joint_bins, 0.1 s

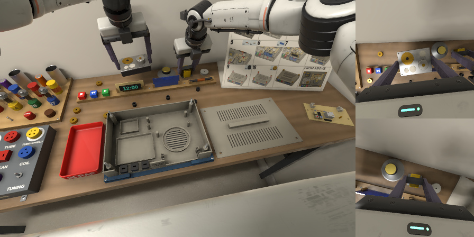R joints 97 13 -122 51 -74 54 -152, 697 -148 30, 34 5 -94, 14 -99 0, 54. L joints 104 -3 -124 36 -62 72 -138, 671 64 109, 22 1 -97, 14 -99 2, 109. Torso joints 325. Base. Head -10 55. Camera 141 -13 463, 56 -10 -82, -17 -99 0

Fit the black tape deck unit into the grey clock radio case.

128 128 128 128 128 128 128 87 132 132 127 138 129 128 146 198 128 128 128 128 128 128
